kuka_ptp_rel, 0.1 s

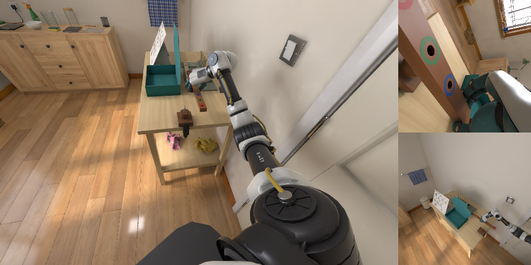R joints 51 44 79 61 -83 -73, 621 -497 159, 46 -29 -84, 53 85 0, 24, tips 14 27 124, 24 66 125, 7 67 125, -10 43 56, -22 42 51. Torso joints 259. Base. Head -40 42. Camera 110 -59 556, 49 -47 -73, -64 -77 7

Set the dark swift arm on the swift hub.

PTP_REL {A1 -4.19, A2 -1.01, A3 7.69, A4 -5.34, A5 0.76, A6 7.82}
GRIP(9.3)
